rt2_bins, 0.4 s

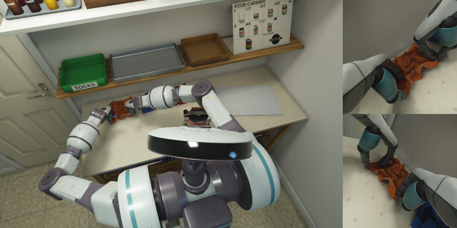R 807 188 819, 3 1 -100, 87 49 3, 0, tips 22 51 151, 30 68 154, 6 67 153. L 798 350 831, 6 0 -100, -99 10 -6, 40, tips 21 -28 153, 30 -88 155, 6 -88 154. Base. Camera -127 113 2036, 56 -14 -81, -27 -96 -2

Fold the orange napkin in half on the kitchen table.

0 128 128 128 128 128 128 255 128 129 127 128 127 127 128 127 128 129 128 120 129 127 128 174 128 126 128 128 129 128 128 130 128 128 128 128
